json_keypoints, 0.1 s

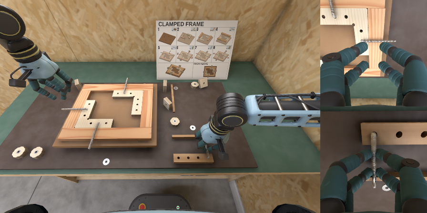R 324 -176 41, -1 0 -100, -1 100 0, 2, tips 19 -9 131, 19 10 131, -19 10 131, -19 -9 131. L 448 345 198, 0 0 -100, 0 100 0, 17, tips 19 17 131, 19 -17 131, -19 -17 131, -19 16 131. Base. Head 0 52. Camera 128 1 528, 61 0 -79, 0 -100 0
{"right": {"points": [324.4, -176.1, 160.5, 323.8, -187.2, 40.5, 323.6, -164.7, 40.5], "thumb": [18.6, -8.8, 130.5], "index": [18.6, 9.8, 131.3], "middle": [-18.6, 10.2, 130.6], "ring": [-18.6, -8.6, 130.7]}, "left": {"points": [447.7, 345.3, 317.6, 447.6, 363.9, 197.6, 447.6, 326.6, 197.7], "thumb": [18.6, 16.8, 131.2], "index": [18.6, -16.8, 131.3], "middle": [-18.6, -16.7, 131.4], "ring": [-18.6, 16.4, 130.8]}, "base": [0.0, 0.0, 0.000], "head": [-0.001, 0.907]}

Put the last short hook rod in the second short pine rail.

{"right": {"points": [325.5, -174.7, 174.1, 324.7, -184.6, 54.1, 324.7, -164.6, 54.2], "thumb": [18.4, 0.7, 126.4], "index": [18.6, -7.4, 123.6], "middle": [-18.6, -4.1, 124.1], "ring": [-18.6, 6.5, 123.5]}, "left": {"index": [18.6, -16.9, 131.2], "middle": [-18.6, -17.2, 131.5], "ring": [-18.6, 16.2, 130.8]}, "base": [-0.1, 0.0, 0.000], "head": [0.001, 0.908]}
